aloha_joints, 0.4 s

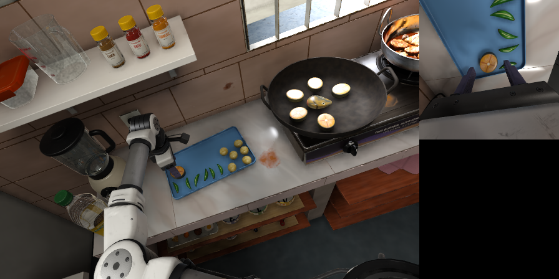R joints -68 90 95 81 89 86 73, 762 274 714, 0 -1 -100, -100 -7 1, 63. Torso joints 489. Base. Camera 288 102 1382, 62 3 -78, -25 -94 -24
[-1.193, 1.567, 1.651, 1.418, 1.552, 1.493, 1.273, 0.57, 0.489, 0.000, 0.000, 0.000]

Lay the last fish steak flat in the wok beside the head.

[-1.185, 1.565, 1.653, 1.396, 1.555, 1.489, 1.299, 0.57, 0.489, 0.000, 0.000, 0.000]
